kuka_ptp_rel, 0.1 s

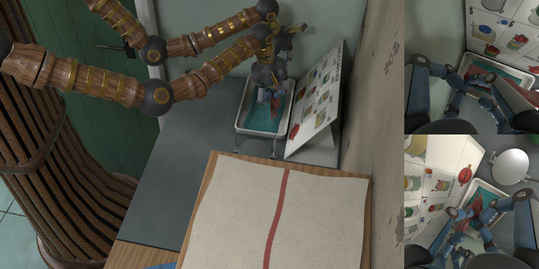R joints -9 55 -54 55 34 -82 -103, 799 182 997, 22 8 -97, -89 43 -17, 0, tips 0 -5 176, 34 0 132, 0 14 179, -34 0 132. L joints -14 35 31 79 -25 -92 127, 819 373 997, 23 20 -95, 83 -55 9, 0, tips 0 2 174, 34 0 132, 2 -15 179, -34 0 132. Torso joints 541. Base. Camera 760 -1027 2155, -13 65 -75, 99 13 -6

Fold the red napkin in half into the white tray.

R: PTP_REL {A1 -0.62, A2 0.62, A3 0.31, A4 -2.15, A5 0.33, A6 1.07, A7 -0.87}
L: PTP_REL {A1 0.25, A2 0.73, A3 -0.14, A4 -1.71, A5 -0.25, A6 0.92, A7 0.43}
